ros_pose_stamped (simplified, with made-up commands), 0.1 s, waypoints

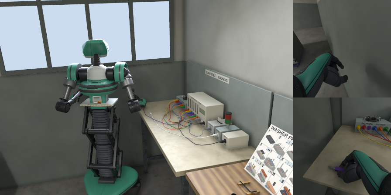R 391 -295 15, 56 17 -81, 29 -96 0, 1, tips 15 34 124, 16 57 125, 6 44 70, -10 40 62, -21 40 56. L 282 364 100, 57 15 -81, 27 -96 2, 13, tips 15 -27 125, 15 -66 125, 6 -43 74, -10 -40 66, -22 -39 60. Base. Camera -1954 -716 850, 94 15 -30, 14 -99 -5
right_pose: {position: {x: 0.3915, y: -0.2954, z: 0.0146}, orientation: {x: -0.942, y: -0.140, z: -0.301, w: 0.046}}
right_gripper: {position: 0.0014}
right_thumb: {thumb_x: 0.0152, thumb_y: 0.0342, thumb_z: 0.1238}
right_index: {index_x: 0.0163, index_y: 0.0570, index_z: 0.1251}
right_middle: {middle_x: 0.0064, middle_y: 0.0442, middle_z: 0.0700}
right_ring: {ring_x: -0.0098, ring_y: 0.0403, ring_z: 0.0618}
right_little: {little_x: -0.0209, little_y: 0.0396, little_z: 0.0556}
left_pose: {position: {x: 0.2817, y: 0.3644, z: 0.0998}, orientation: {x: -0.941, y: -0.132, z: -0.310, w: 0.034}}
left_gripper: {position: 0.0127}
left_thumb: {thumb_x: 0.0148, thumb_y: -0.0273, thumb_z: 0.1248}
left_index: {index_x: 0.0151, index_y: -0.0665, index_z: 0.1254}
left_middle: {middle_x: 0.0065, middle_y: -0.0434, middle_z: 0.0740}
left_ring: {ring_x: -0.0100, ring_y: -0.0404, ring_z: 0.0657}
left_little: {little_x: -0.0216, little_y: -0.0392, little_z: 0.0596}
base: {forward: 0.0000, left: 0.0000, turn_left: 0.000}

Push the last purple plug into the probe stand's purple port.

right_pose: {position: {x: 0.3914, y: -0.2958, z: 0.0151}, orientation: {x: -0.943, y: -0.137, z: -0.301, w: 0.046}}
right_gripper: {position: 0.0003}
right_thumb: {thumb_x: 0.0183, thumb_y: 0.0584, thumb_z: 0.1142}
right_index: {index_x: 0.0206, index_y: 0.0337, index_z: 0.1143}
right_middle: {middle_x: 0.0064, middle_y: 0.0441, middle_z: 0.0687}
right_ring: {ring_x: -0.0099, ring_y: 0.0404, ring_z: 0.0617}
right_little: {little_x: -0.0206, little_y: 0.0395, little_z: 0.0557}
left_pose: {position: {x: 0.2816, y: 0.3649, z: 0.1002}, orientation: {x: -0.942, y: -0.133, z: -0.307, w: 0.032}}
left_gripper: {position: 0.0137}
left_thumb: {thumb_x: 0.0150, thumb_y: -0.0273, thumb_z: 0.1243}
left_index: {index_x: 0.0150, index_y: -0.0664, index_z: 0.1254}
left_middle: {middle_x: 0.0064, middle_y: -0.0434, middle_z: 0.0741}
left_ring: {ring_x: -0.0100, ring_y: -0.0404, ring_z: 0.0654}
left_little: {little_x: -0.0213, little_y: -0.0392, little_z: 0.0593}
base: {forward: -0.0003, left: -0.0001, turn_left: 0.000}
